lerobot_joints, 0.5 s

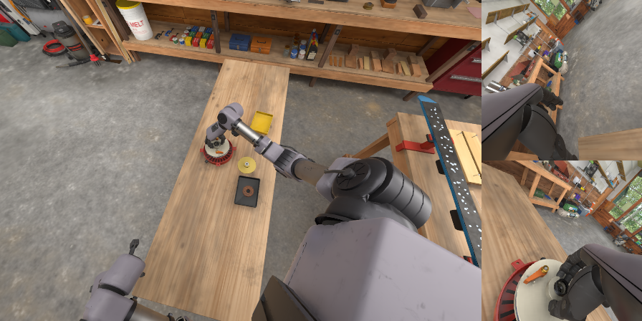R joints 20 22 82 51 -80 -54, 540 -340 86, 0 0 -100, 62 78 0, 35, tips 15 22 124, 23 73 125, 5 72 125, -12 42 56, -28 39 51. L joints 4 4 121 147 99 -150, 451 295 159, -10 21 -97, -69 -72 -9, 96, tips 15 12 123, 26 -105 124, 5 -106 125, -16 -106 122, -40 -102 103. Torso joints 621. Base. Camera 193 -50 831, 23 -34 -91, -83 -55 0
{"right_j1.pos": 19.7, "right_j2.pos": 21.8, "right_j3.pos": 82.2, "right_j4.pos": 50.9, "right_j5.pos": -80.3, "right_j6.pos": -53.6, "right_grip.pos": 37, "right_thumb_x.pos": 15.0, "right_thumb_y.pos": 21.8, "right_thumb_z.pos": 124.3, "right_index_x.pos": 22.8, "right_index_y.pos": 72.7, "right_index_z.pos": 125.2, "right_middle_x.pos": 5.0, "right_middle_y.pos": 71.7, "right_middle_z.pos": 124.8, "right_ring_x.pos": -11.7, "right_ring_y.pos": 42.0, "right_ring_z.pos": 56.2, "right_little_x.pos": -27.6, "right_little_y.pos": 39.4, "right_little_z.pos": 51.1, "left_j1.pos": 4.4, "left_j2.pos": 4.3, "left_j3.pos": 120.7, "left_j4.pos": 146.7, "left_j5.pos": 99.2, "left_j6.pos": -150.3, "left_grip.pos": 100, "left_thumb_x.pos": 15.0, "left_thumb_y.pos": 12.0, "left_thumb_z.pos": 123.1, "left_index_x.pos": 25.9, "left_index_y.pos": -105.4, "left_index_z.pos": 124.4, "left_middle_x.pos": 5.0, "left_middle_y.pos": -106.2, "left_middle_z.pos": 125.3, "left_ring_x.pos": -16.1, "left_ring_y.pos": -106.3, "left_ring_z.pos": 121.7, "left_little_x.pos": -39.7, "left_little_y.pos": -102.0, "left_little_z.pos": 103.2, "t1.pos": 620.6, "forward.pos": 0.0, "left.pos": 0.0, "turn_left.pos": 0.0}

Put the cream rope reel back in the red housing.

{"right_j1.pos": 19.9, "right_j2.pos": 20.3, "right_j3.pos": 76.5, "right_j4.pos": 50.3, "right_j5.pos": -76.7, "right_j6.pos": -57.8, "right_grip.pos": 22, "right_thumb_x.pos": 16.1, "right_thumb_y.pos": 38.7, "right_thumb_z.pos": 120.5, "right_index_x.pos": 21.9, "right_index_y.pos": 64.0, "right_index_z.pos": 123.5, "right_middle_x.pos": 5.0, "right_middle_y.pos": 64.0, "right_middle_z.pos": 122.7, "right_ring_x.pos": -11.5, "right_ring_y.pos": 41.3, "right_ring_z.pos": 56.6, "right_little_x.pos": -27.4, "right_little_y.pos": 39.5, "right_little_z.pos": 51.0, "left_j1.pos": 4.4, "left_j2.pos": 4.3, "left_j3.pos": 120.6, "left_j4.pos": 146.7, "left_j5.pos": 99.2, "left_j6.pos": -150.3, "left_grip.pos": 100, "left_thumb_x.pos": 15.0, "left_thumb_y.pos": 11.9, "left_thumb_z.pos": 123.1, "left_index_x.pos": 25.9, "left_index_y.pos": -105.4, "left_index_z.pos": 124.4, "left_middle_x.pos": 5.0, "left_middle_y.pos": -106.2, "left_middle_z.pos": 125.3, "left_ring_x.pos": -16.1, "left_ring_y.pos": -106.3, "left_ring_z.pos": 121.7, "left_little_x.pos": -39.7, "left_little_y.pos": -102.0, "left_little_z.pos": 103.2, "t1.pos": 620.7, "forward.pos": 0.0, "left.pos": 0.0, "turn_left.pos": 0.0}
